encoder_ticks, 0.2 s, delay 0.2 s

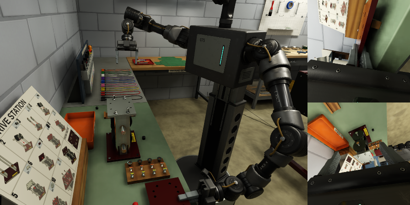R joints 122 70 -103 125 -69 19 95, 455 -332 1122, 25 40 -88, -85 53 0, 100. L joints 36 44 -108 65 65 0 166, 585 351 783, 94 -35 -3, -3 1 -100, 8. Torso joints 764. Camera 951 666 1394, -52 -74 -43, -83 56 4
3439,2841,878,3475,1267,2260,3129,100,2458,2544,822,2791,2784,2051,3941,8,764

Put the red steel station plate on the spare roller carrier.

3439,2846,878,3479,1267,2260,3128,100,2450,2598,894,2922,2757,2063,3851,0,764
